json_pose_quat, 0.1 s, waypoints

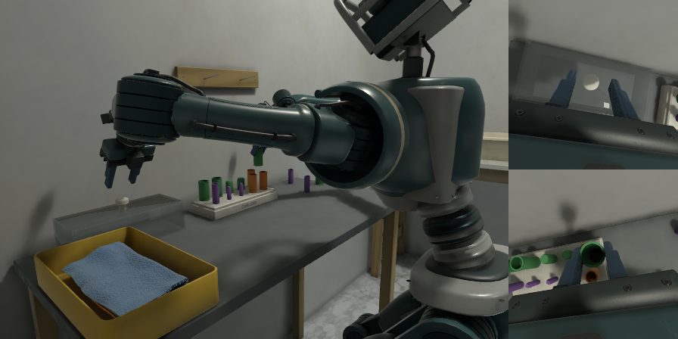R 589 -132 168, 57 0 -82, 2 -100 1, 33. L 581 375 157, 57 1 -82, 1 -100 0, 50. Base. Camera -237 741 345, 68 -70 -20, -72 -69 -2
{"right": {"position": [0.589, -0.132, 0.168], "rotation": [0.004, 0.955, 0.013, 0.297], "gripper": 0.033}, "left": {"position": [0.581, 0.375, 0.157], "rotation": [0.002, -0.954, -0.007, -0.299], "gripper": 0.050}, "base": [0.000, 0.000, 0.000]}

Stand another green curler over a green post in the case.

{"right": {"position": [0.596, -0.095, 0.168], "rotation": [0.002, 0.955, 0.012, 0.296], "gripper": 0.028}, "left": {"position": [0.581, 0.376, 0.157], "rotation": [-0.001, -0.954, -0.007, -0.298]}}
